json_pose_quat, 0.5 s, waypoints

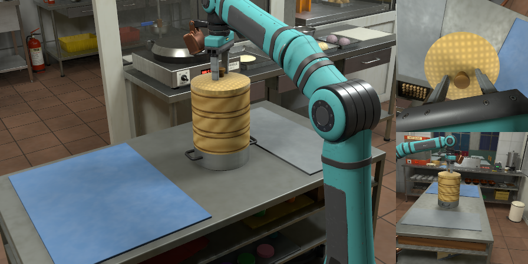R 662 -87 296, 0 0 -100, -45 90 0, 60. Base. Camera -434 774 736, 75 -52 -42, -59 -81 -4
{"arm": {"position": [0.662, -0.087, 0.296], "rotation": [0.000, 0.229, -0.974, -0.001], "gripper": 0.060}, "base": [0.000, 0.000, 0.000]}

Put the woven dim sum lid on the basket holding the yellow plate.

{"arm": {"position": [0.635, -0.083, 0.353], "gripper": 0.102}}
